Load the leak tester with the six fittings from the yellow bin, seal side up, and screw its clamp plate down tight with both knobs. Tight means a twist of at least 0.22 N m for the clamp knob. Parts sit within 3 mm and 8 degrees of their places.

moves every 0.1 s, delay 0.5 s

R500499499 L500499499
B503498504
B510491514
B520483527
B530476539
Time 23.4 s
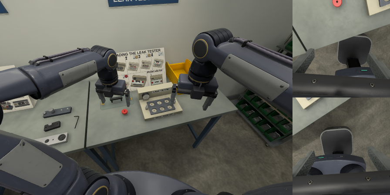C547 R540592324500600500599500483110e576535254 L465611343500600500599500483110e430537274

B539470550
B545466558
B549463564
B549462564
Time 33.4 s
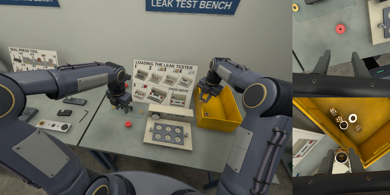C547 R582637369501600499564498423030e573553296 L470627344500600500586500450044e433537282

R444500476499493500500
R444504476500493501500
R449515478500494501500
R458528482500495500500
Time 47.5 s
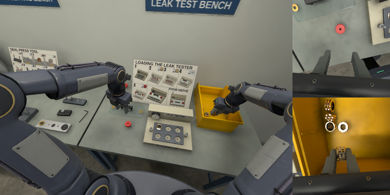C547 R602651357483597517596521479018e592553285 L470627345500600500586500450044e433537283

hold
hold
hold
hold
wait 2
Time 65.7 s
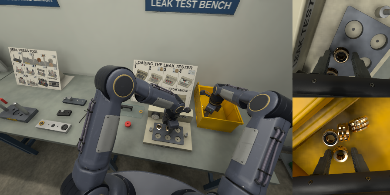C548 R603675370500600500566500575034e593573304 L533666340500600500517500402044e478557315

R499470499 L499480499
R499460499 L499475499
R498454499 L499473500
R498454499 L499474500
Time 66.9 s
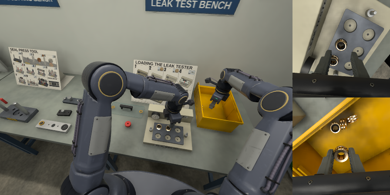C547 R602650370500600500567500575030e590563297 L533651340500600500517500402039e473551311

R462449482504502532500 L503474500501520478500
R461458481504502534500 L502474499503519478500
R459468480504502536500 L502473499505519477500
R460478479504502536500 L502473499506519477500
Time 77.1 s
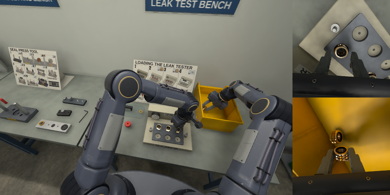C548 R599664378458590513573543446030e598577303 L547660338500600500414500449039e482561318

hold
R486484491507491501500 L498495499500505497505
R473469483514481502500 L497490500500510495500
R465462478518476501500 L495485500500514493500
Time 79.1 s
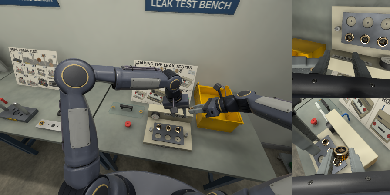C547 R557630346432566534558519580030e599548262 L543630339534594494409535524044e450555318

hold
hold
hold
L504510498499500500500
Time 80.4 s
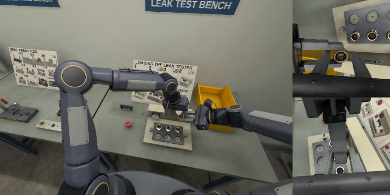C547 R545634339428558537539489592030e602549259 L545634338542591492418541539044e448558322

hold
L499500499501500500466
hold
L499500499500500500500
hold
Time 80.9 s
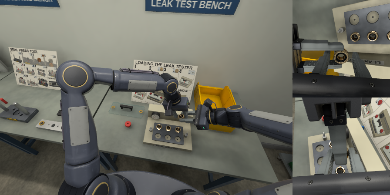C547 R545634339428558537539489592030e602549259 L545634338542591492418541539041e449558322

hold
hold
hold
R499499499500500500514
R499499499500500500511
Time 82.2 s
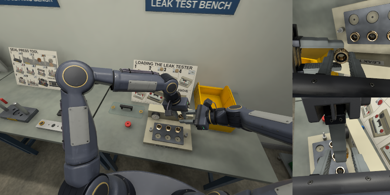C547 R545634339427558537539490592041e602549259 L545634338542591492418541539030e449558322

R539488510497498492500
R543496525495496488500
R545502534493495486500 L490506497501500504500
R545504536492496485500 L475519492502500511500
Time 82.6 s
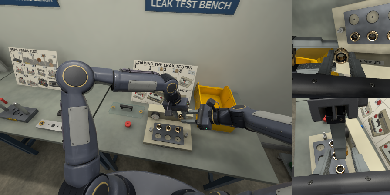C547 R548631337428558537539490592041e601547257 L545634338542591492418541539030e449558322

R544507535493496485500 L462529486503500516500
R542513533493496485500 L454534484504500519500
R540523531493496486500 L453535485504500520500
R537532530494496487500 L456537486503500519500
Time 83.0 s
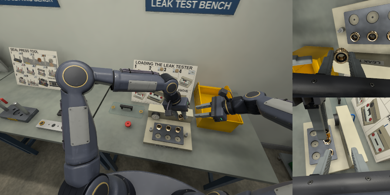C547 R566628345435570530533490594041e599547257 L545634338541591493417540539030e449558322

R533538527494496489500 L467534489502500514500
R527538523495496491500 L482529493501500508500
R518528515497498493500 L493520497
R507513506
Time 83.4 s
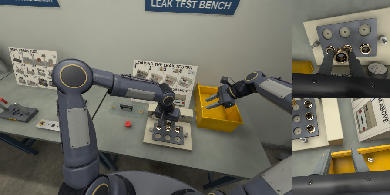C547 R586632360451585518526495597041e603555274 L529647333518598497410517541030e450555318

L499500498
R498499499
hold
R496509501 L500500500
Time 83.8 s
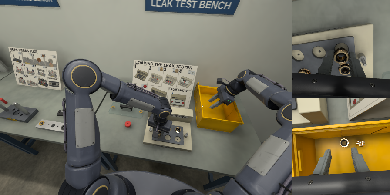C548 R600648370463593507520500598041e604569291 L517662329500600499409500541030e455555319

R489525502 L499501499
R486533502500499500500 L499502499
R486531502 L499503499
R489524501 L500504499
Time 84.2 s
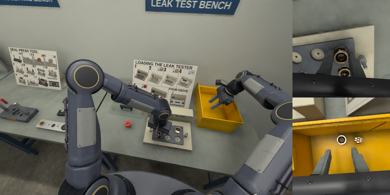C547 R601650371465593507520500598041e604571294 L517663329500600500409500541030e456556320

R492517500 L499504498
R494513500 L499503498
R495511500 L499503499
R495510500 L499503500
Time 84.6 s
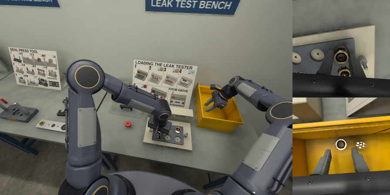C548 R597660372465593506519500598041e604575296 L517664329500600500409500541030e456556320

R495510500 L499502499
R495508500 L499501499
hold
R499500499
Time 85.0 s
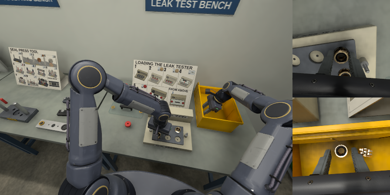C547 R594669373465593507519500598041e604578299 L517666329500600500409500541030e457557320

hold
hold
hold
R499499499501500500460 L500499499501500500514
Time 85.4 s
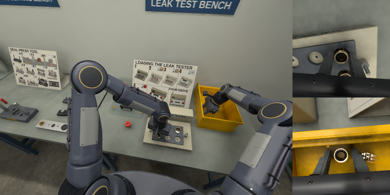C548 R592673373465593507519500598041e604580300 L517667329500600500409500541030e457557321

L500499499501500500509
hold
hold
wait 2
R500497499 L499499499
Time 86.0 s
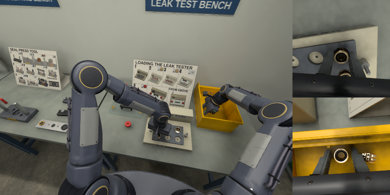C548 R592673373465593507519499598041e604580300 L517667329500600500409500541030e458557321

R502491498 L499494499
R505483498 L499487499
R508473497 L499480499
R512463496 L499476499
R516455495 L499473499
R516456495 L499473499
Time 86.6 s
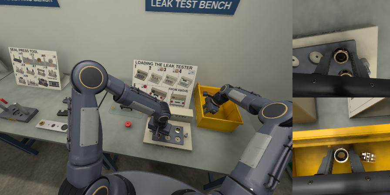C548 R592673373464593507519499598030e604580300 L517667329500600500409500541039e458557321

R509471497 L499483499
L499495499
R499499500 L499499500
hold
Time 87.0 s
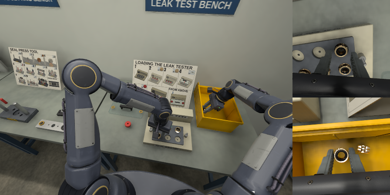C548 R596662372465593508519499598030e604575297 L517659329500600500409500541039e454554318

R498496498 L498499499500498500505
R494484496 L493497501500489500500
R488471493 L486493504500477500500
R482463488500499499500 L482491505500470500500
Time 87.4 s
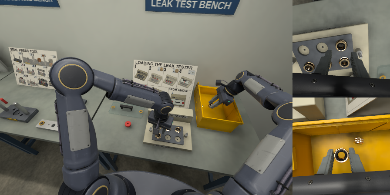C547 R600650371464593507519499598030e604571294 L517652329500600500409500541039e452551315

R476462484 L481490505500467500500
R469468481500498500500 L480490505500466500500
R464477478500497501500 L480490505500466500500
R461486475500497501500 L481491505500466500500
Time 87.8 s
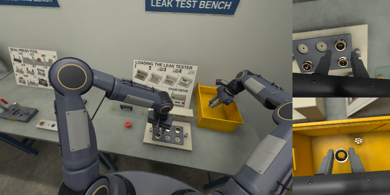C548 R599647371464593507519499598030e603569292 L516651329500600500406500534039e451551314

R458493473500497500500 L481490506500466500500
R458497474501497500500 L481490505500467500500
R459498474501497500500 L480490505500466500500
R459499473500497500500 L481490506500466500500
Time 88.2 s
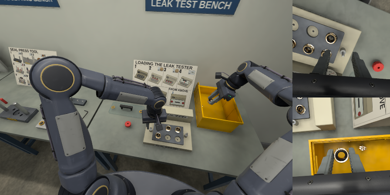C547 R590632365465593507517499599030e599558285 L508647332500600500401500486044e446546307

R458499473500497500500 L481490506500466500500
R459500474500497500500 L481490505500466500500
R458501473500497501500 L480490505500465501500
R459505473501497501500 L481490506500466501500
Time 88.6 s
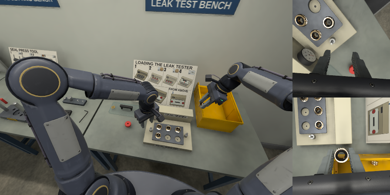C547 R572629354465593506513498599030e595550275 L500643335500600500421500439044e442543301

R462511475501497500500 L482490506500467500500
R465522478 L481490505500466500500
R470531481500498500500 L480490505500465500500
R479539486 L481490506500465500500
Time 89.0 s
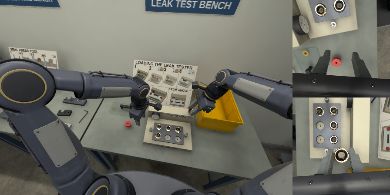C547 R554629343465593505508498600030e590544268 L492639337501600500462500407044e439540295

R485543489500499501500 L481490506500466500500
R490542492 L481490505500466500500
R493537494 L481491505500466501500
R496529496 L483491505500468501500
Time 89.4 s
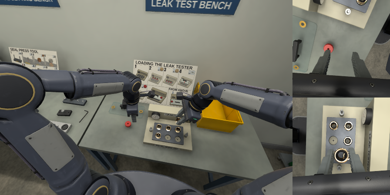C547 R538635332464593505505497600030e587542267 L484635340500600500513500401044e437539290

R499521498 L485492504500473500500
R500511499 L491495501500484500500
hold
L500499499
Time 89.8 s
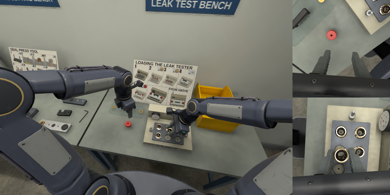C547 R530653328463593504503497600030e587546278 L476631343501600500561500420044e435538285

hold
hold
hold
R501499499
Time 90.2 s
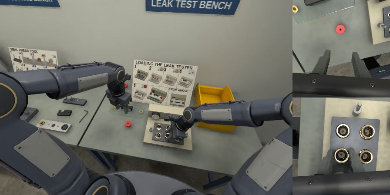C547 R529663327463593504503497600030e586550285 L469628345500600500586500449044e433537283

hold
R501499499
hold
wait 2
R500503499
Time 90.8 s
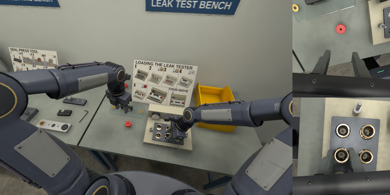C547 R530663327463593504503497600030e586550285 L469628345500600500586500449044e434537283

R500506499
R500507499
R500506499
hold
hold
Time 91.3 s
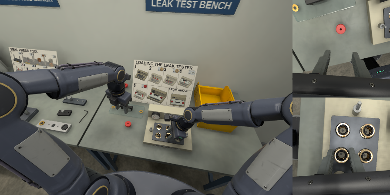C547 R530663327463593504503497600030e586550285 L469628345500600500586500449044e434537283

hold
R500500499501500500514
R500500499501500500509
hold
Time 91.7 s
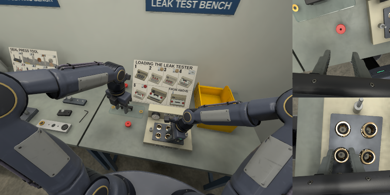C547 R530666327463593504503497600030e586552287 L469628345500600500586500449044e433537283

hold
hold
hold
R500495497
R501485497
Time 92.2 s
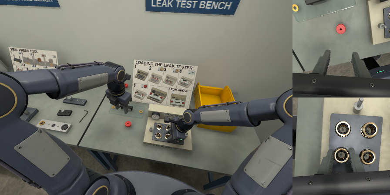C547 R530666327463593505503496600030e586552287 L469628345500600500586500449044e434537283

R502470499
R502456499
R504448501498504499500
R509448506496511499500
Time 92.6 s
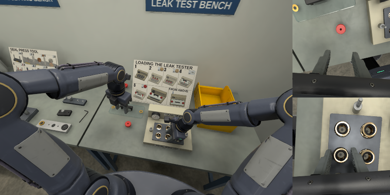C547 R530665327463593505503496600039e586552287 L469628345500600500586500449044e434537283

R514459511494519499506
R520478515492527499500
R523493518490532499500
R524498519490534499500
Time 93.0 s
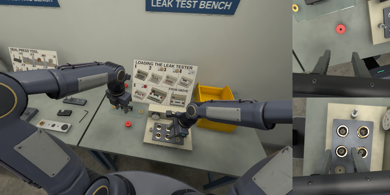C547 R531651327464593505504496600039e587546278 L469628345500600500586500449044e433537283

R524499519491534499500
R524499518493533499500
R524499518493533499500
R524500518493533500500
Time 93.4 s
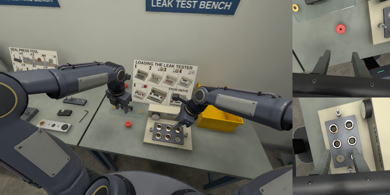C547 R538637332467594507536506593046e586541267 L469628345500600500586500449044e434537283

R524500518494534500500
R524500518494534500500
R523499518494533501500
R524499519495534501500
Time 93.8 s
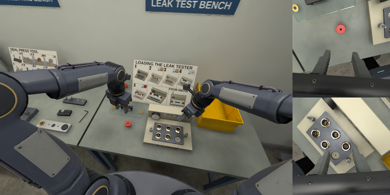C547 R548636341472596510576516563045e584542269 L469628345500600500586500449044e433537283

R524499518496533501500
R524499518496534501500
R524499518496534502500
R524499518497534502500
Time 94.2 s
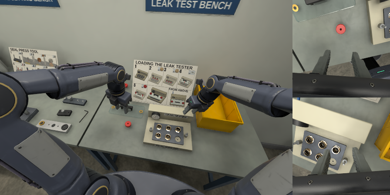C547 R559637349478597512597520515045e583542273 L469627345500600500586500449044e433537283

R524499518497535502500
R524499518498534502500
R524500518498534503500
R523499518499534503500
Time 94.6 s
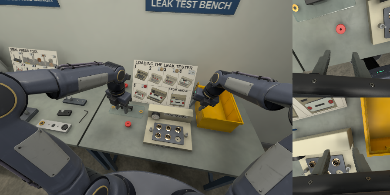C547 R569637357483597516591522464045e581544277 L469627345500600500586500449044e433537283

R523499518499534503500
R524499518500534504500
R524501518501534504500
R525505518501534504500
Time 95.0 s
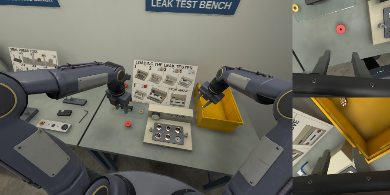C547 R580636366488598519560522423045e579546283 L469628345500600500586500449044e433537283

R520517515500529504500
R513533510501519502500
R507533505501511501500
R503516501
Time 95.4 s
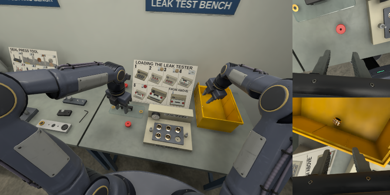C547 R591636374493597522513523403045e577549289 L469628345500600500586500449044e433537283

hold
hold
hold
hold
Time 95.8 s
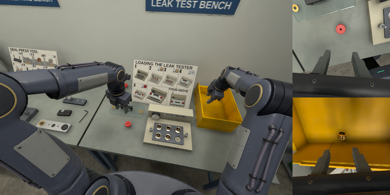C548 R598647380497597524476523406045e576555297 L469628345500600500586500449044e433537282

R499517504494504503497
R499534509488507507500
R500538510487507507500
R500530508490506505500
R498520504494504503500
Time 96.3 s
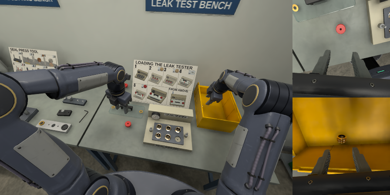C547 R599649380498597525474523406045e577557299 L469627345500600500586500449044e433537282

R498516502497502502500
R499513501499501501500
R499512500
R498512500
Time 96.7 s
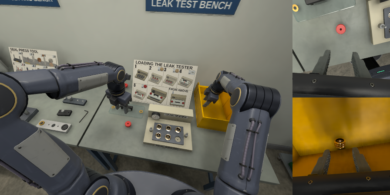C548 R599660383492599511465507407044e578570310 L469628345500600500586500449044e433537282

R498511500500500500460
R499506499500500500460
R500502499500500500460
R500499499500500500463
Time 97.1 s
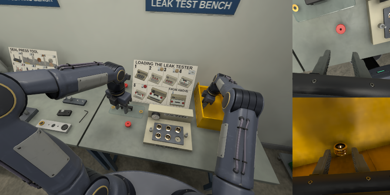C548 R598668385489599505461500408042e579579315 L469627345500600500586500449044e433537282

hold
hold
R500498499
R501491499
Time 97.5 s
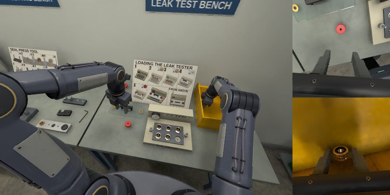C548 R598673385489599505461500408038e579581316 L469628345500600500586500449044e433537282

R501483498
R502471497
R504461497
R505453497
R505453497
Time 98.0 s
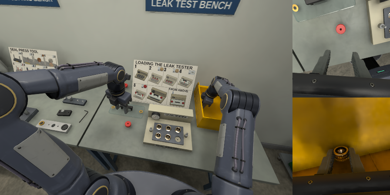C548 R598673385488599505461500408031e579581316 L469628345500600500586500449044e433537282

R503469498
R501490498
hold
hold
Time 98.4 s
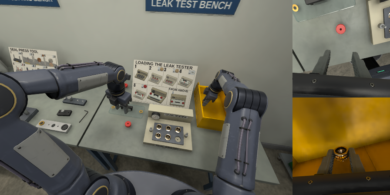C548 R599659385489599505461500408031e579576313 L469627345500600500586500449044e433537282

hold
hold
R493480494503489500500 L513500498499499495500
R485460488505477500500 L527501497498499489500
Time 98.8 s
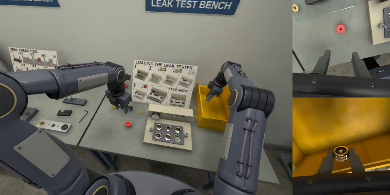C548 R600649384489599505461500408031e579572310 L469628345500600500586500449044e433537282

R481448484507470500500 L535500496498499486500
R480446482507467500500 L540501496497498484500
R480445482507467500500 L543501497497498483500
R480447483507467500500 L543500497497498483500
R479452482508467499500 L543500496496498483500
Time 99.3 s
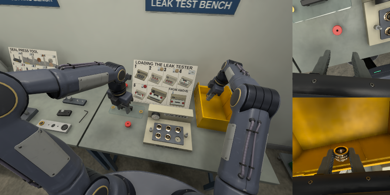C548 R598643383488599506472503404031e578569308 L473628344505600498587495450044e433537283

R480460482508467499500 L543500496496498482500
R479470482509467499500 L543500497497498482500
R480480483509468498500 L541499497497498483500
R479488483510467498500 L543499496496498483500
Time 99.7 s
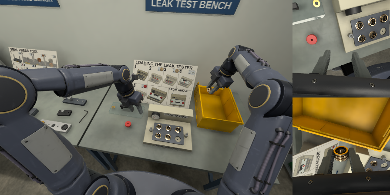C547 R590620376484598510520514403031e578555296 L491628343528596495584473453044e435538287

R480495483510467497500 L542499496496499483500
R481499482510468497500 L542499496496499483500
R480499482510469497500 L540498496496498483500
R480499482511468496500 L536498496497498485500
